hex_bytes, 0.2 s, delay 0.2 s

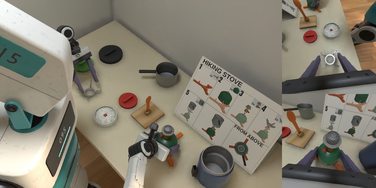R 105 1135 680, 43 69 57, 80 0 -60, 88. L -246 1103 968, 31 89 -35, -75 0 -66, 74. Base. Camera 1976, 0 77 64, 100 0 0

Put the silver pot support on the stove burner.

8008008008008008006817887FA8DB8008008006BE800800800
